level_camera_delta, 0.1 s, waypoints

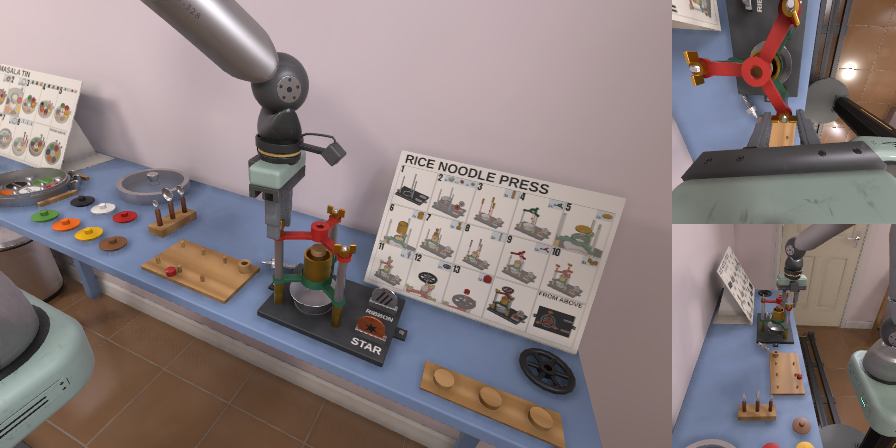R -69 301 484, 0 100 0, -26 0 -96, 35. Base. Camera 490, 5 51 86, 100 -9 0

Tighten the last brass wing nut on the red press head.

R500501500500530500490
